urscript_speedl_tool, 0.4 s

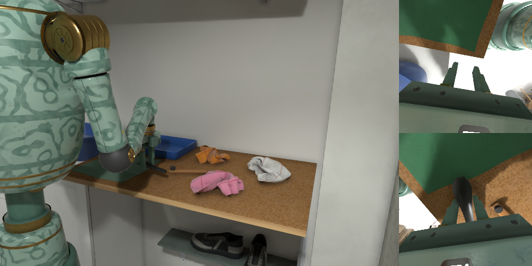R -193 391 1040, 0 100 1, 57 -1 82, 34. L -520 327 1123, 0 100 0, -44 0 -90, 35. Base. Camera 440, 0 25 97, 100 -1 0

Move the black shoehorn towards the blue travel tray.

speedl(in_tool([0.161, -0.031, -0.019, 0.00, 0.01, -0.18]), a=5) # right
rq_move(183) # right
speedl(in_tool([0.000, 0.000, 0.000, 0.00, 0.00, 0.00]), a=5) # left
rq_move(174) # left
set_base([0.000, 0.000, 0.000])
